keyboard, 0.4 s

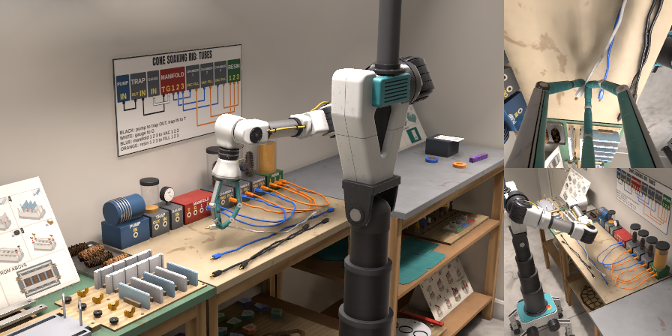R -92 711 1951, -11 99 -6, 42 -1 -91, 1, tips 0 -13 199, 2 1 200, -4 3 197. Base. Camera 1634, 0 26 96, 100 0 0

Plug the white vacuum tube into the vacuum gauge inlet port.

> a25 f4 w40 e26 j1 z20 thumb 0 3 -1 index -4 -2 -3 middle 3 -2 -2
